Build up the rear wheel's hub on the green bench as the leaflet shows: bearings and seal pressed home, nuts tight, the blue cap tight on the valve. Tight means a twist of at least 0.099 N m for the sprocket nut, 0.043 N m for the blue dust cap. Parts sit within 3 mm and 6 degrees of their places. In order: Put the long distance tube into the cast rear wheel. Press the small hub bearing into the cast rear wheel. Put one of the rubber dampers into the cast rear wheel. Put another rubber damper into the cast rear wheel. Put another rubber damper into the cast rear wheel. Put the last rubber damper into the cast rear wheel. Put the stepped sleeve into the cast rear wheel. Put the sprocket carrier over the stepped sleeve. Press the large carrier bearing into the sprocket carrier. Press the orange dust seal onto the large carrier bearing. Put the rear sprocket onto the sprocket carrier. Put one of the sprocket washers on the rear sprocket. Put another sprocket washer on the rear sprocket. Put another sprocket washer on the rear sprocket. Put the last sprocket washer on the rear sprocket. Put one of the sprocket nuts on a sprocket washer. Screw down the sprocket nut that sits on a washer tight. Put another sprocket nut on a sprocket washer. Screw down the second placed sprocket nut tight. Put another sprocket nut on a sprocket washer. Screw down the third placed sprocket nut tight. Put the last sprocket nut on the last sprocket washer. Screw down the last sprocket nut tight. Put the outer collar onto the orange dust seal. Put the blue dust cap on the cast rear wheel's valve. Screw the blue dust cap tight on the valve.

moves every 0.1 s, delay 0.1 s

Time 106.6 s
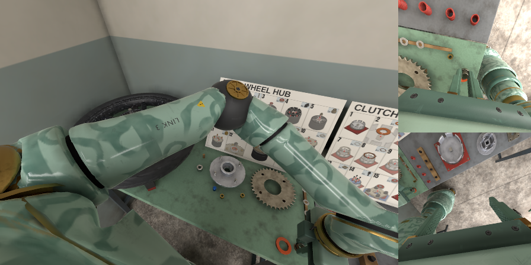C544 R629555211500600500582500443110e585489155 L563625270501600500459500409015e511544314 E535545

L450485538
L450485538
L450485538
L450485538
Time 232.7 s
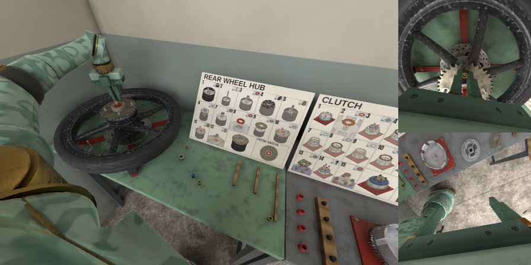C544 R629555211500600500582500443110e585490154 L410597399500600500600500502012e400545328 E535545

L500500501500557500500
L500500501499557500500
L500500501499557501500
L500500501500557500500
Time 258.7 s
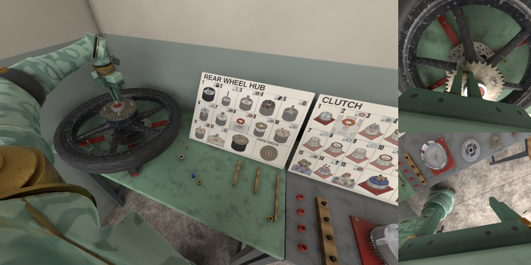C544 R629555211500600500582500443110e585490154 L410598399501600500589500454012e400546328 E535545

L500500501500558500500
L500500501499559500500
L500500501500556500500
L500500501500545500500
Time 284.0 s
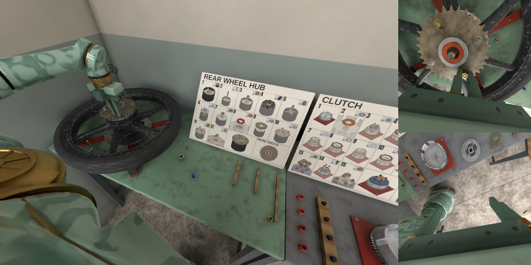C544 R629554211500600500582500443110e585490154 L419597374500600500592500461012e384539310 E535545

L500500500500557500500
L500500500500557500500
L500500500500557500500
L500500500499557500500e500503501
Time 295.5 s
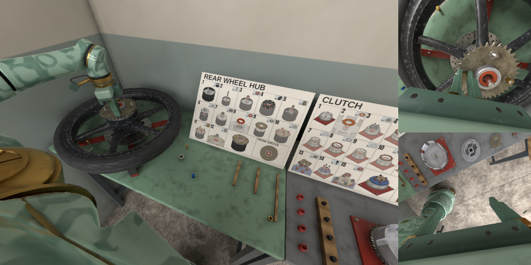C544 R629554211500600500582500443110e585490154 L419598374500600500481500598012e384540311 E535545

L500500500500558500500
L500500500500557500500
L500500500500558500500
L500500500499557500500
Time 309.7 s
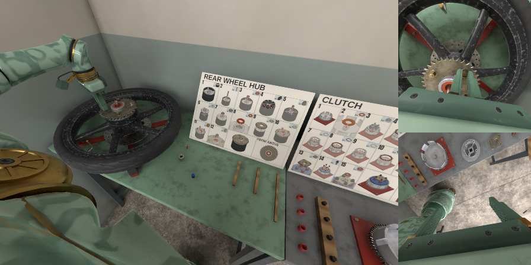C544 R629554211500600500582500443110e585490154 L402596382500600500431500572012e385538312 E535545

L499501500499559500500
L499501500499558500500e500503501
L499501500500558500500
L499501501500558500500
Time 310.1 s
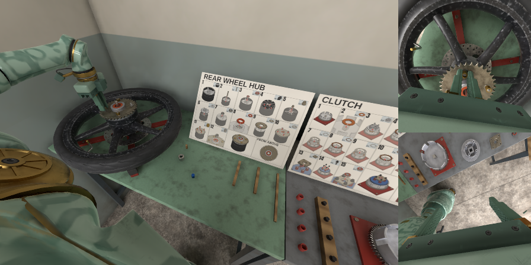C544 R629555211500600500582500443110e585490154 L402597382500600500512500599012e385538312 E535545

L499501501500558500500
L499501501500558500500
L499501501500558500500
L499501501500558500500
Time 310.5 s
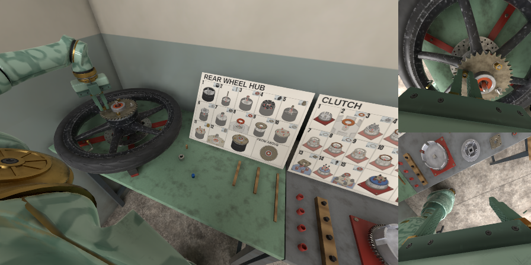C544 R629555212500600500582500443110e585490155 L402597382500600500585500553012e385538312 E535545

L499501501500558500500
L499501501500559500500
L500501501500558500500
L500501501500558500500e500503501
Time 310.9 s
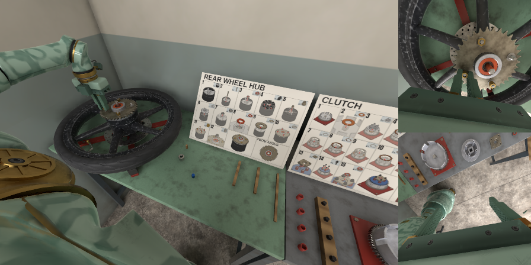C544 R629555212500600500582500443110e585490155 L402597382500600500594500467012e385537312 E535545

L500501501500558500500
L500501501500557500500
L500501501500558500500
L500501501499558500500
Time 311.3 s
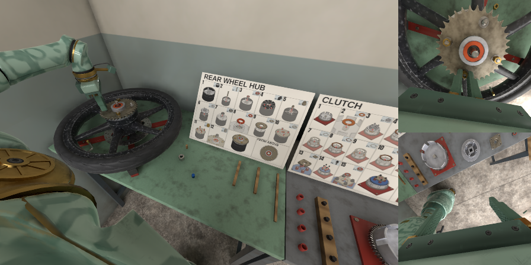C544 R629555211500600500582500443110e585490154 L402597382500600500534500406012e385537312 E535545

L500501500499558500500
L500501500500554500500
L500501500500534500500
hold
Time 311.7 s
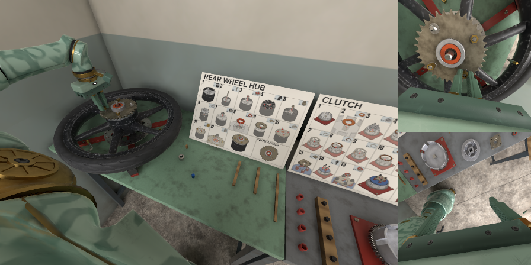C544 R629555211500600500582500443110e585490154 L402597382500600500451500413012e386536312 E535545

hold
L500501500500500500500
hold
L500501500500500500510
L500501500500499500507
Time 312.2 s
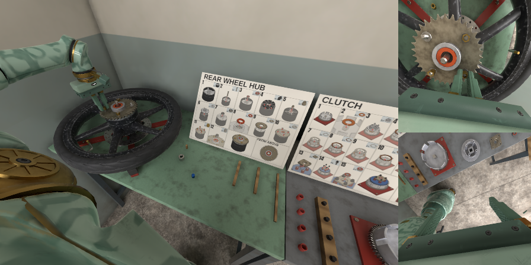C544 R629555211500600500582500443110e585490154 L402597382500600500442500419012e386536312 E535545

L500500500500495500500
L500499500500475500500
L500499500500453500500
L500500500501443500500
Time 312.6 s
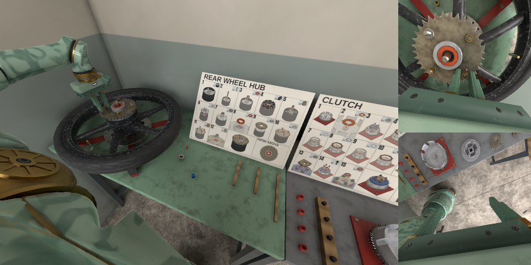C544 R629555211500600500582500443110e585490154 L402597382500600500456500410019e386536312 E535545

L500500500501442500500e499504500
L500499500500441500500
L500500499500441500500
L500500499501441500500
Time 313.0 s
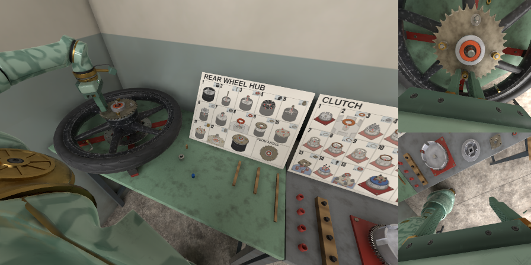C544 R629554211500600500582500443110e585490154 L402597383500600500541500409019e386538312 E535545

L500499500501441500500
L500499500500442500500
L500500500500442500500
L500500500500442500500
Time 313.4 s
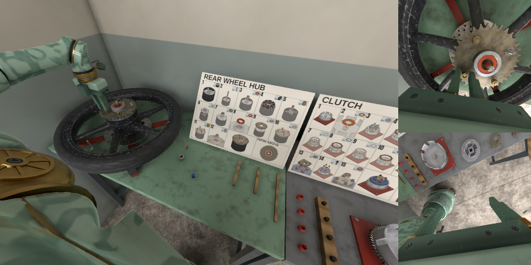C544 R629554211500600500582500443110e585490154 L402597382500600500597500476019e386538312 E535545

L500500499500441500500
L500500499501442501500
L499499500501441501500
L499499500500441500500
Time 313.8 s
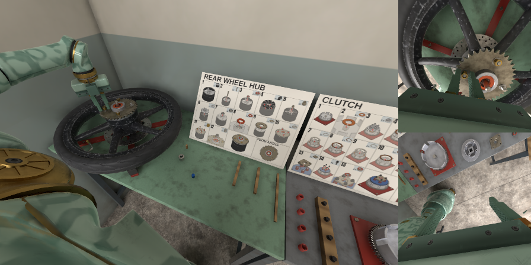C544 R629554211500600500582500443110e585490154 L402597382500600500580500560019e385538312 E535545

L500500500500442499500e499505499
L500500500501442500500
L500499499500441500500
L500500499500441500500
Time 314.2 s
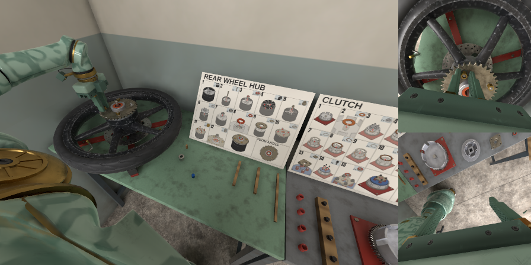C544 R629554211500600500582500443110e585490154 L402597383500600500503500600019e385539312 E535545

L500500500500441500500
L500500500500441500500
L500499500500443500500
L500499499500450500500
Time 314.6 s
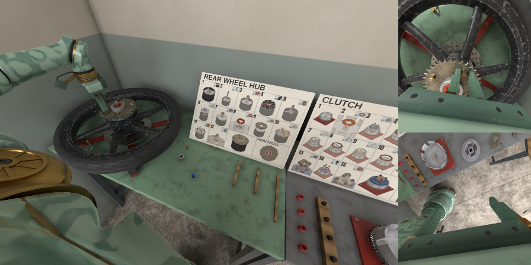C544 R629554211500600500582500443110e585490154 L402597382500600500424500565019e385539312 E535545

L500500499501459500488
L500500500501476500500
L500500500500492500500
hold
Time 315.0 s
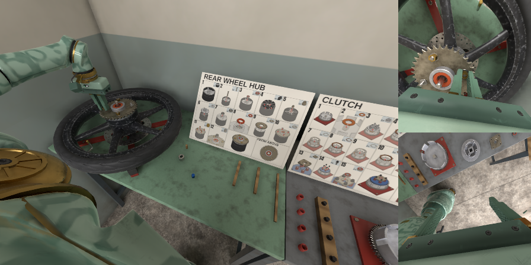C544 R629554211500600500582500443110e585490154 L402597382500600500401500510012e385539312 E535545

hold
hold
L500500500500525500500
L500500500500549500500
L499500500499556500500
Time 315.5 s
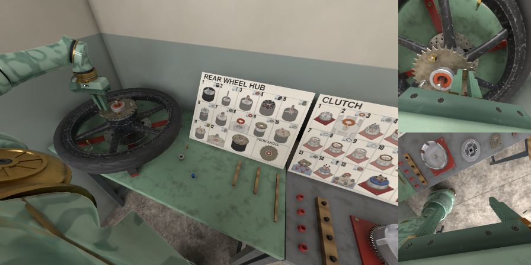C544 R629554211500600500582500443110e585490154 L402597382500600500403500524012e385539312 E535545

L499500500499556500500
L500500500500557500500
L500500500500558500500e499502499
L500500500500557500500
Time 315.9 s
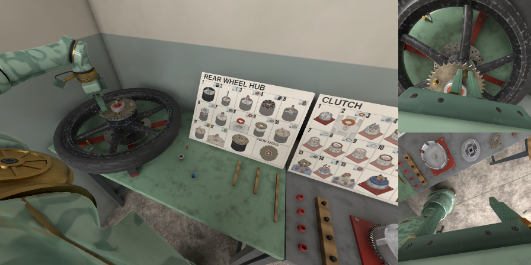C544 R629554211500600500582500443110e585490154 L402597382500600500456500590012e385538312 E535545

L500500500500557500500
L499500500500557500500
L499500500500557500500
L499500500500557500500
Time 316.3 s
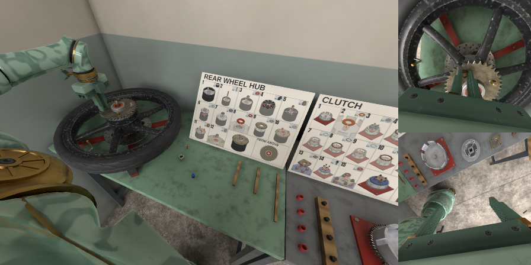C544 R629555211500600500582500443110e585490154 L402597382500600500541500591012e385538312 E535545

L500500500500557500500
L500500500500557500500
L500500500500557500500
L500500500499557500500
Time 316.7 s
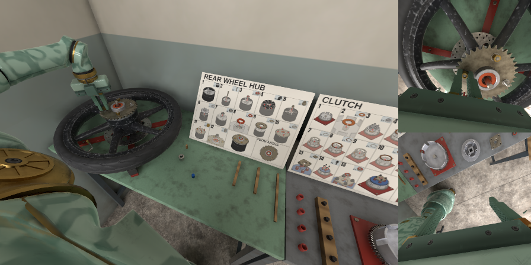C544 R629555211500600500582500443110e585490154 L402597382500600500596500527012e385537312 E535545

L500500500499557500500e500503500
L500500500500557500500
L500500500500557500500
L500500500500557500500
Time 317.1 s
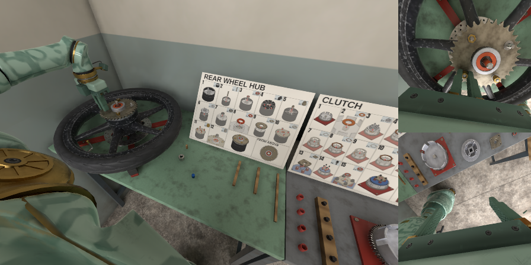C544 R629555211500600500582500443110e586490154 L402597382500600500583500444012e385538312 E535545

L500500500500557500500
L500500500500558500500
L500500500500557500500
L500500500499557500500
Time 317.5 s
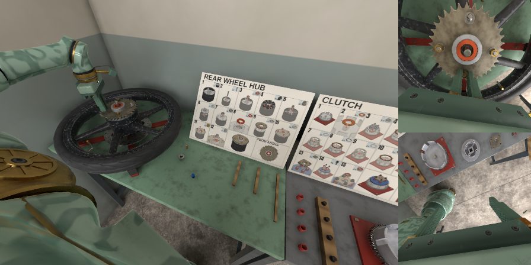C544 R629555211500600500582500443110e586490154 L402597382500600500510500401012e386537312 E535545

L500500500499553500500e500504500
L500500500500533500500
L500500500500512500500
hold
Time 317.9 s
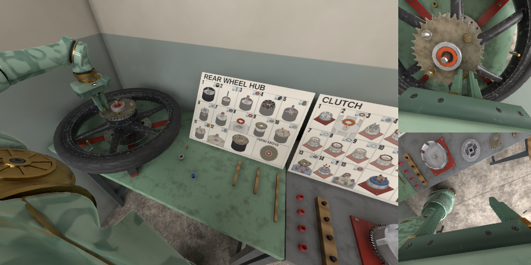C544 R629555211500600500582500443110e585490154 L402597382500600500442500418012e385537312 E535545

hold
L500500500500500500510
L500500500500500500507
hold
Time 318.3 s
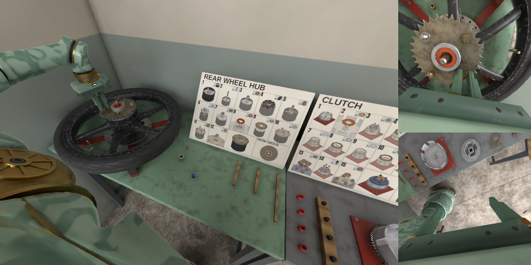C544 R629554211500600500582500443110e585490154 L402597382500600500441500419022e386537312 E535545

hold
L500499500500495500500
L500499500500475500500
L499499500500453500500
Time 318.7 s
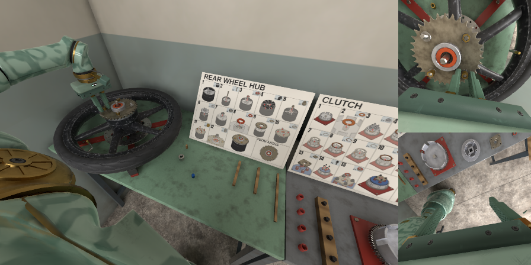C544 R629554211500600500582500443110e585490154 L402597382500600500443500418019e386537312 E535545

L499500500501443500500
L500500499501442500500
L500499499500441500500
L500499500500441500500
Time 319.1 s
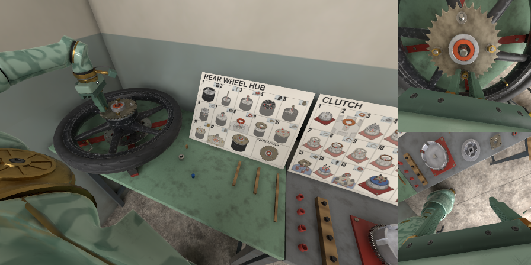C544 R629554211500600500582500443110e585490154 L402597382500600500518500402019e385537312 E535545

L500500500501441500500
L500500500501442500500
L500500499500442500500
L500500499500442500500
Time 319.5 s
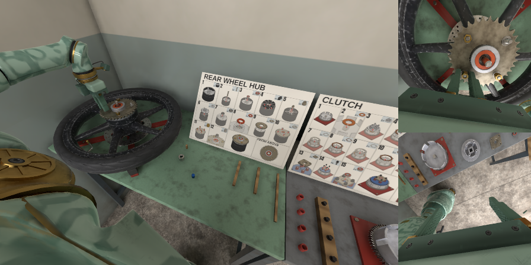C544 R629554211500600500582500443110e585490154 L402597382500600500589500454019e385537312 E535545

L500500500500441500500
L500499500500441500500
L500499500500441500500
L500500500501442501500e499503499
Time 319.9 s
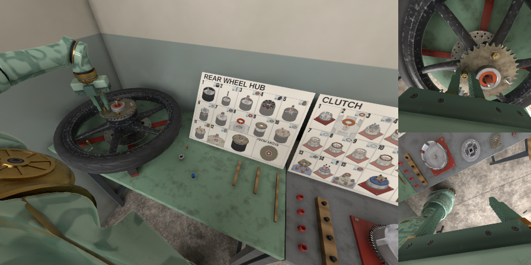C544 R629554211500600500582500443110e585490154 L402597382500600500591500541019e386538312 E535545

L500500499501442501500
L500499499500442500500
L499500500500441500500
L500500500500442500500
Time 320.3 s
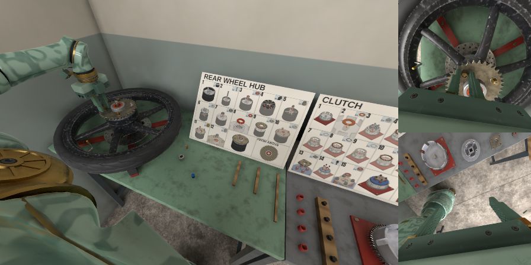C544 R629554211500600500582500443110e585490154 L402597382500600500526500597019e385538312 E535545

L500500499500442500500
L500499499501441500500
L500499500501441500500
L499500500500443500500
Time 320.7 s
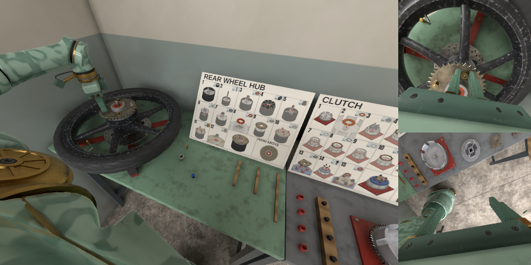C544 R629554211500600500582500443110e585490154 L402597382500600500440500580019e385538312 E535545

L500500500500450500500
L500499500501460500488
L500499499500477500500
L500499499500492500500
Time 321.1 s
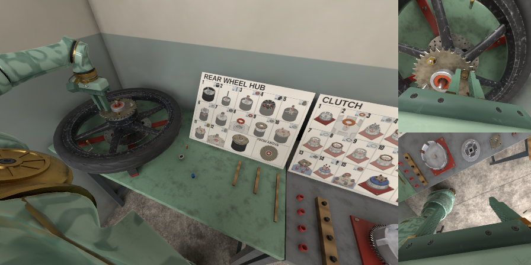C544 R629554211500600500582500443110e585490154 L402597382500600500402500518017e385538312 E535545

hold
hold
hold
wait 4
L499499499500524500500e499502500
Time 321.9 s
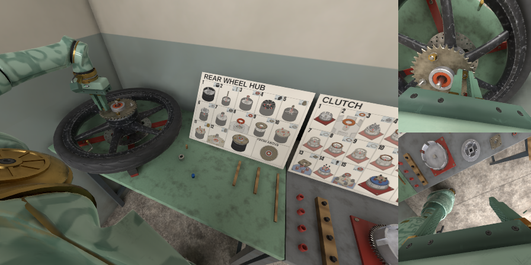C544 R629554211500600500582500443110e585490154 L402597382500600500401500511012e385538312 E535545

L499499499500548500500
L499499499500556500500
L499499499499557500500
L499499500499557500500
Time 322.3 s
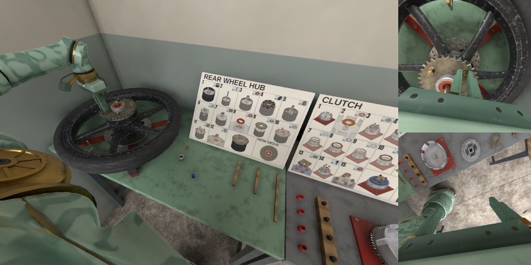C544 R629555211500600500582500443110e585490154 L402597382500600500423500563012e385539312 E535545

L499499500500557500500
L499499500500557500500
L499499500500556500500
L499499500500557500500
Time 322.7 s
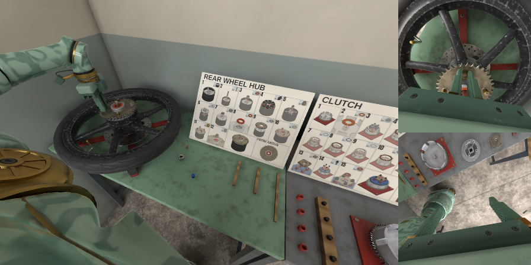C544 R629555211500600500582500443110e585490154 L402597382500600500499500600012e385538312 E535545

L499499500500557500500e500501501
L499499500500557500500
L499499500500557500500
L499499500500557500500
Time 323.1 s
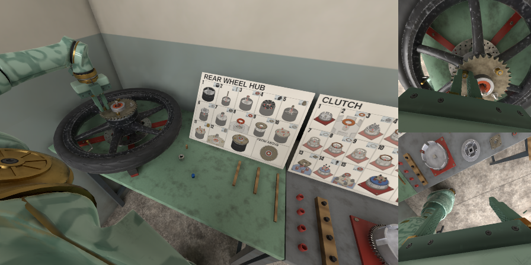C544 R629555211500600500582500443110e585490154 L402598382500600500576500565012e385538312 E535545

L499499500500557500500
L499499500500558500500
L499499500500557500500
L500499500500556500500e500502501
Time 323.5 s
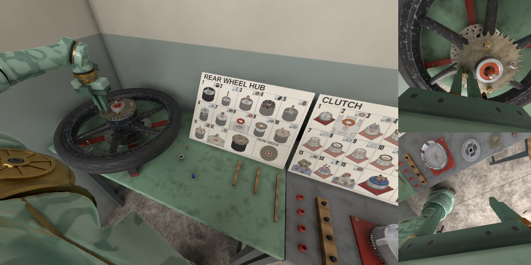C544 R629555211500600500582500443110e585490154 L402598382500600500599500483012e385537312 E535545

L500499500500557500500
L500499500500558500500
L500499500500557500500
L500499500500556500500
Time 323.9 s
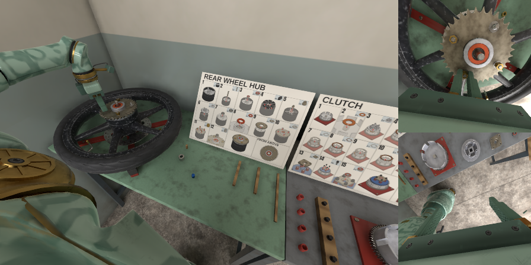C544 R629554211500600500582500443110e585490154 L402597382500600500551500414012e385537312 E535545

L500499500499556500500
L500499500499557500500
L500499500500553500500
L500499500500533500500
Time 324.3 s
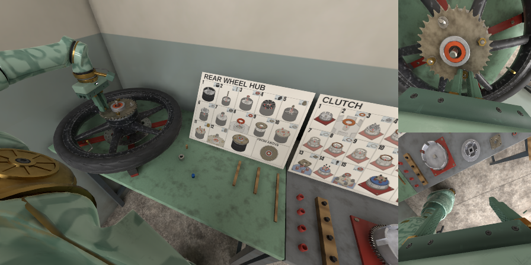C544 R629554211500600500582500443110e585490154 L402598382500600500467500406012e386536312 E535545

Le500503501
hold
L500498500500500500500
hold
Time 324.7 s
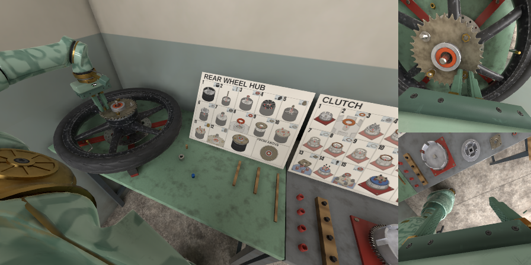C544 R629554211500600500582500443110e585490154 L402598382500600500441500419012e386536312 E535545

L500498500500500500510
L500498500500500500507
L500499499
hold
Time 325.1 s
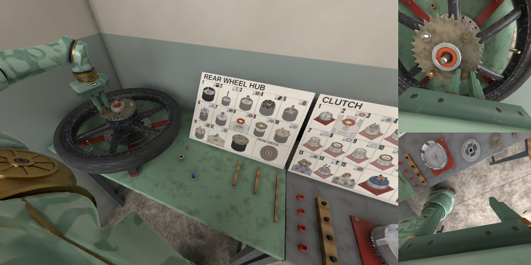C544 R629554211500600500582500443110e585490154 L402597382500600500441500419019e386537312 E535545

L500500500500496500500
L500500500500475500500
L500500499500453500500
L500500499500444500500
